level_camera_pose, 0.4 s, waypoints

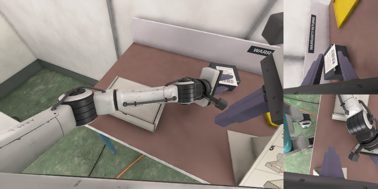R 186 270 128, -19 98 8, 40 0 92, 0. L 344 388 350, 83 33 45, -10 88 -46, 40. Head 3 53. Camera 493, 0 80 60, 100 0 0
R547567282481598508540500592000 L586597337583533545490588454040 E500500

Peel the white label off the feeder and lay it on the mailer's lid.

R546568282 L590601342586531541489588455040
